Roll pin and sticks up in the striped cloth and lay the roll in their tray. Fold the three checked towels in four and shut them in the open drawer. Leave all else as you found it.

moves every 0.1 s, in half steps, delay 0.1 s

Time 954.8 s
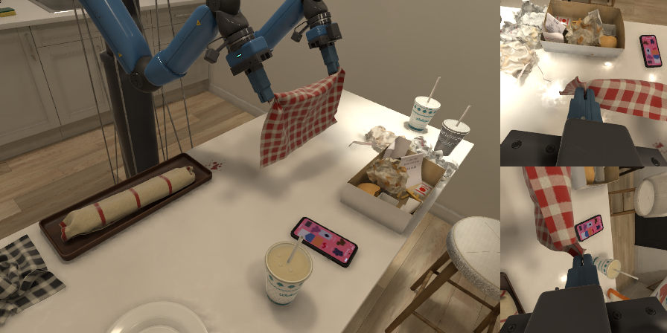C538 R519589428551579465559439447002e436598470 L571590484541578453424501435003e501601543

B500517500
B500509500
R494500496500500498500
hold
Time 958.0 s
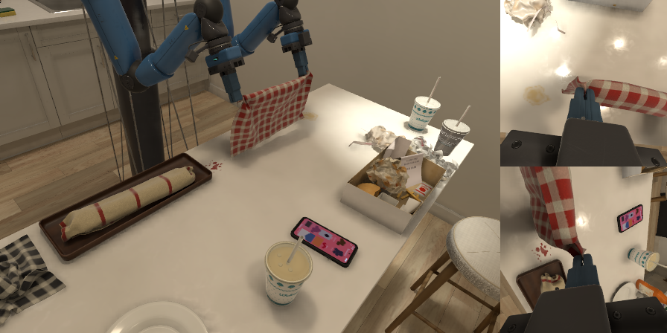C538 R499606450536588468565452441002e421608485 L553606507535588467428502431003e485610559

R521528481508500508500 L521528481508500508500
R521526481508500508500 L521526481506500506500
R523524477506500508500 L523524477506500506500
R529522474504500506500 L527522475506500508500
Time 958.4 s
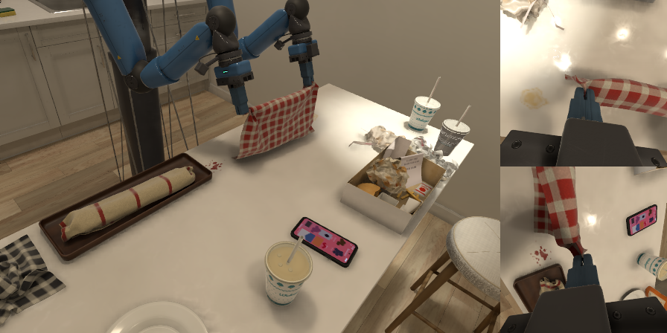C538 R504612446530592473568460438002e426606482 L558613503530591472428502431003e490609555

R531522472506500506500 L530522470506500508500
R532522470506500506500 L530522470506500506500
R533524472506500506500 L530522470506500506500
R529524472504500506500 L531522472504500506500
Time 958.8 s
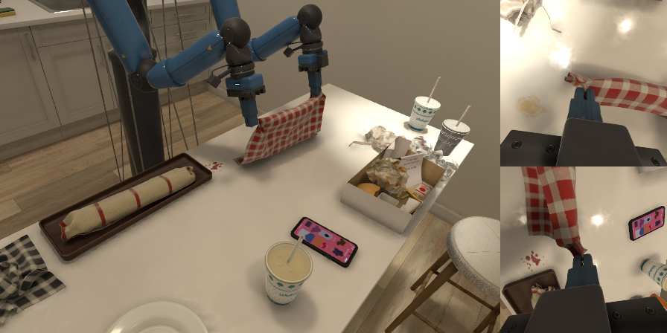C538 R512618439525594477570466437002e432603478 L565618496524594476428501431003e496605550

R529522474504500504500 L529522472504500504500
R529522474504500504500 L527524475504500504500
R529524472502500504500 L527524475
R529524472502500504500 L529524472502500502500
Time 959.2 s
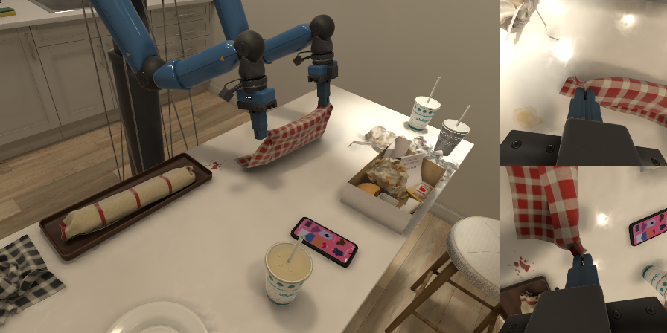C538 R518623433521596480571471436002e438599474 L572623490521595479428501431003e502602546

R529524474504500502500 L529526472504500504500
R527526477504500502500 L527526473
R527528475 L527526475
R527528475 L527526475500500500500
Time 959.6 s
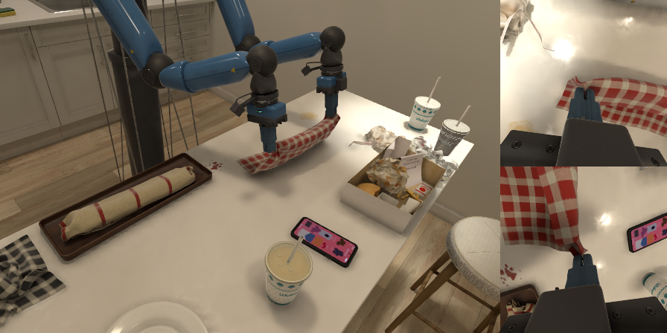C538 R524629427520597483571474435002e443595470 L578630484519596481428501431003e506598541

R527528477 L527528475
R525528479498500498500 L525528477498500498500
R519524483 L519524483
R513516487498500498500 L513516487
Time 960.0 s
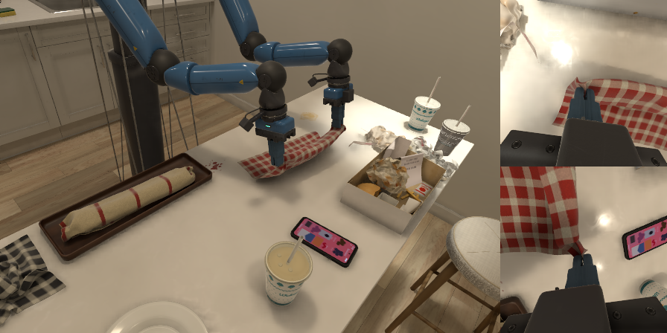C538 R530636423520596482571473435002e447592467 L583636479520596481428501431003e510595538

R506508494 L506508494
hold
hold
hold
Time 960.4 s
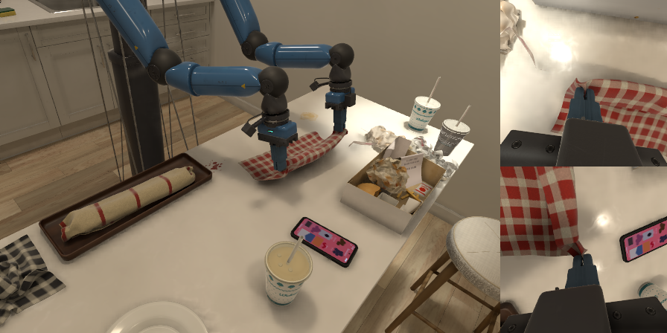C538 R531637422521596481571472435002e447591467 L584637478520596480428501431003e510595538

hold
hold
R494498506 L494498508
R487496513502500502500 L487496517502500502500
R479496523504500504500 L479496525504500504500
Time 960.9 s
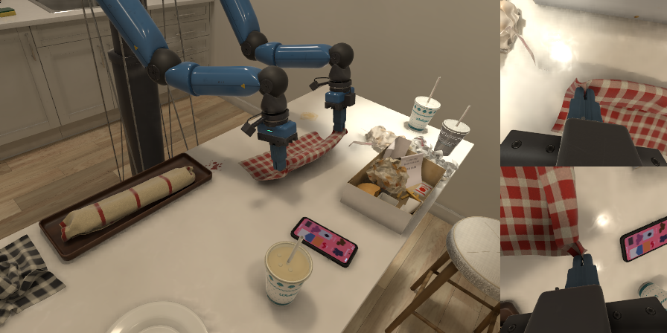C538 R530637423520596481571472435002e446592468 L583637479520596481428501431003e509596539

R474496529504500506500 L476494531504500504500
R472496532504500506500 L474498533504500506500
R472500532506500506500 L472500534506500506500
R472504532508500508500 L472502534508500508500
